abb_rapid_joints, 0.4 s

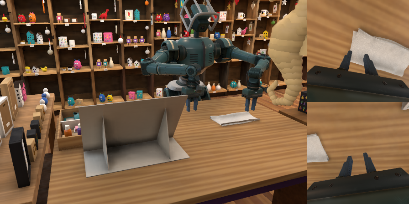R joints 80 45 -77 82 -97 95 31, 530 -272 94, -1 0 -100, 10 -99 0, 33. L joints 82 21 -88 73 -96 86 57, 546 95 52, 0 -2 -100, 9 -100 2, 35. Torso joints 303. Base. Camera 1626 -850 560, -90 30 -33, 32 95 -1
T_ROB_R: MoveAbsJ [79.9,45.0,-77.4,82.4,-97.2,94.9,30.6], vmax, fine, tool0;
T_ROB_R: g_MoveTo 32.6;
T_ROB_L: MoveAbsJ [81.7,21.1,-87.5,72.6,-96.5,86.2,56.6], vmax, fine, tool0;
T_ROB_L: g_MoveTo 34.8;
Set_torso [303.5];
Set_base [0.0,0.0,0.0];

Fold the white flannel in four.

T_ROB_R: MoveAbsJ [79.4,47.8,-76.8,84.0,-97.1,94.8,36.4], vmax, fine, tool0;
T_ROB_L: MoveAbsJ [80.6,20.9,-88.1,72.0,-96.9,84.9,49.7], vmax, fine, tool0;
Set_base [0.0,-0.2,0.0];
